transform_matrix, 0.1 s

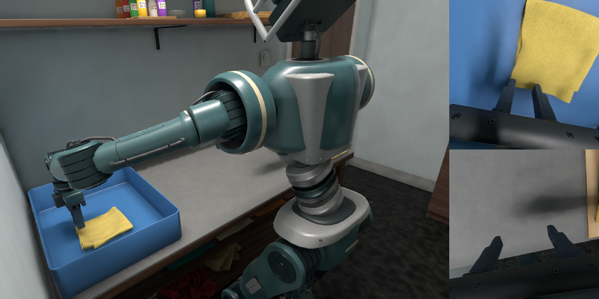R 328 -180 161, 7 -1 -100, 1 -100 1, 79. L 440 536 41, -6 0 -100, -99 -9 5, 30. Base. Camera -396 584 570, 73 -55 -40, -61 -79 -4
right matrix: 0.997 0.008 0.073 0.328 0.009 -1.000 -0.009 -0.180 0.073 0.009 -0.997 0.161; gripper: 0.079
left matrix: 0.085 -0.995 -0.055 0.440 -0.996 -0.085 0.005 0.536 -0.009 0.055 -0.998 0.041; gripper: 0.030
base: 0.000 0.000 0.000

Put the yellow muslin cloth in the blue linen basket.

left matrix: 0.007 -0.998 -0.055 0.442 -1.000 -0.007 0.009 0.538 -0.009 0.055 -0.998 0.038
